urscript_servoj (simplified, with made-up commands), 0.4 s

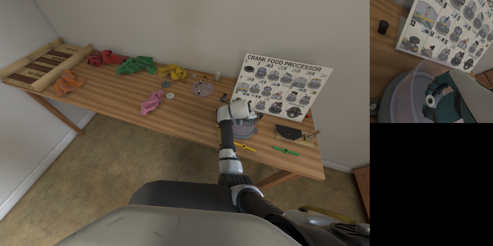R joints 20 -5 79 -35 -76 47, 529 -275 44, -4 -6 -100, 70 -72 1, 18, tips 15 30 124, 24 63 125, 6 63 125, -10 43 56, -22 42 51. Torso joints 456. Base. Head 4 56. Camera 63 2 687, 56 4 -83, 7 -100 0
servoj([0.3526, -0.0905, 1.3818, -0.6103, -1.3211, 0.8195])
rq_move(208)
set_thumb([0.015, 0.030, 0.124])
set_index([0.024, 0.063, 0.125])
set_middle([0.006, 0.063, 0.125])
set_ring([-0.010, 0.043, 0.056])
set_little([-0.022, 0.042, 0.051])
set_torso([0.456])
set_base([0.000, 0.000, 0.0000])
set_head([0.0711, 0.9715])

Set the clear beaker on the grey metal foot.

servoj([0.3660, -0.0898, 1.4756, -0.5806, -1.3981, 0.7700])
rq_move(166)
set_thumb([0.015, 0.022, 0.124])
set_index([0.024, 0.070, 0.125])
set_middle([0.006, 0.071, 0.125])
set_ring([-0.010, 0.041, 0.060])
set_little([-0.022, 0.041, 0.054])
